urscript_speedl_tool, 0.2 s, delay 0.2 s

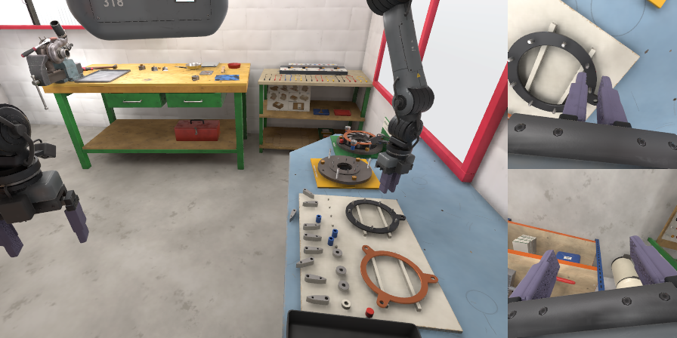R -362 354 352, 0 100 0, 95 0 30, 94. L 425 518 734, 0 100 0, 97 0 25, 18. Base. Camera 613, -1 52 86, 100 1 0

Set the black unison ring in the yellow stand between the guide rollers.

speedl(in_tool([0.000, 0.000, 0.000, 0.00, 0.00, 0.00]), a=5) # right
rq_move(0) # right
speedl(in_tool([-0.056, 0.005, 0.040, -0.03, -0.02, 0.12]), a=5) # left
rq_move(206) # left
set_base([0.000, 0.000, 0.00])
